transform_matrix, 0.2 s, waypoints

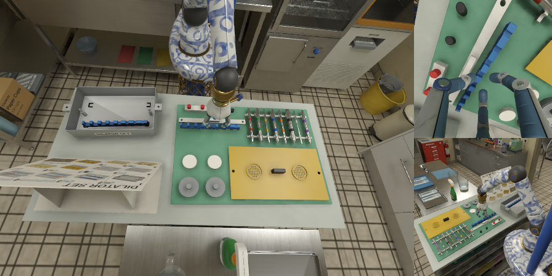R 488 136 71, 0 0 -100, 100 10 0, 30, tips 0 -23 146, 20 11 147, -20 12 146. Base. Camera 871 78 732, -42 4 -91, -8 99 8
matrix: -0.095 0.995 -0.002 0.488 0.995 0.095 0.001 0.136 0.001 -0.002 -1.000 0.071; gripper: 0.030; thumb: 0.000 -0.023 0.146; index: 0.020 0.011 0.147; middle: -0.020 0.012 0.146
base: 0.000 0.000 0.000

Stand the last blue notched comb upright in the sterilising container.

matrix: -0.095 0.995 -0.002 0.488 0.995 0.095 0.000 0.135 0.001 -0.002 -1.000 0.051; index: 0.020 0.011 0.146; middle: -0.020 0.012 0.147
